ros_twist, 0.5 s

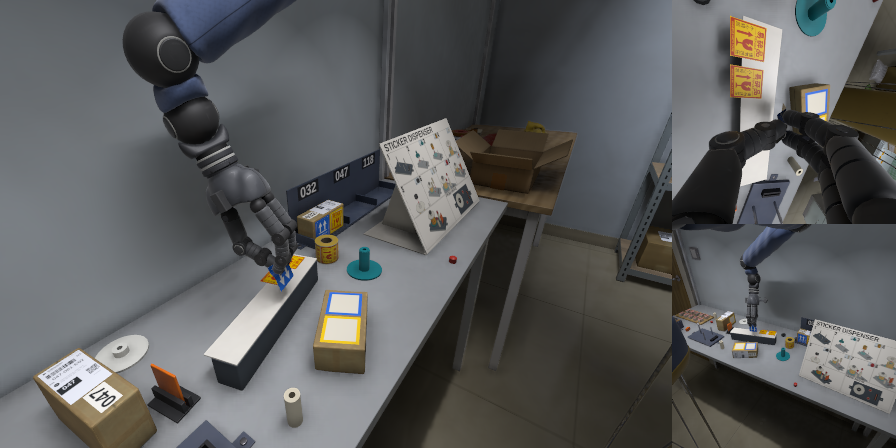R 745 -119 139, -42 -2 -91, -91 -2 42, 0, tips 0 -9 176, 15 8 178, -15 8 178. Base. Camera 487 318 458, 28 -85 -45, -95 -30 -3

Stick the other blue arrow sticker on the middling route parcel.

twist: {linear: {x: -0.206, y: -0.027, z: -0.037}, angular: {x: -0.01, y: 0.30, z: 0.31}}
gripper: {position: 0.000}
thumb: {thumb_x: 0.000, thumb_y: 0.000, thumb_z: 0.000}
index: {index_x: 0.000, index_y: 0.000, index_z: 0.000}
middle: {middle_x: 0.000, middle_y: 0.000, middle_z: 0.000}
cmd_vel: {linear: {x: 0.000, y: 0.000}, angular: {z: 0.000}}
